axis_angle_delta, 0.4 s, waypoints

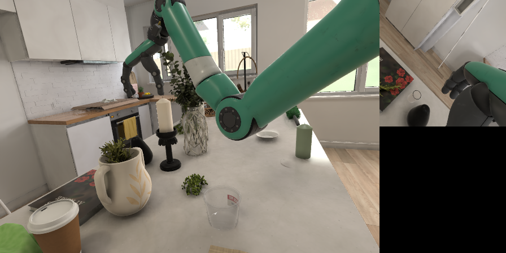R 720 -248 314, 6 -22 -97, 99 11 3, 95, tips 22 0 153, 30 116 155, 6 115 154. Camera 303 341 357, 39 -89 -25, -92 -38 -8

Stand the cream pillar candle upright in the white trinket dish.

position: -3.4 -1.5 -0.3; rotation: -0.91 -0.08 0.40 14.4; gripper: 8.7; thumb: 0.0 0.2 0.0; index: 0.0 -0.2 0.0; middle: 0.0 0.0 0.0
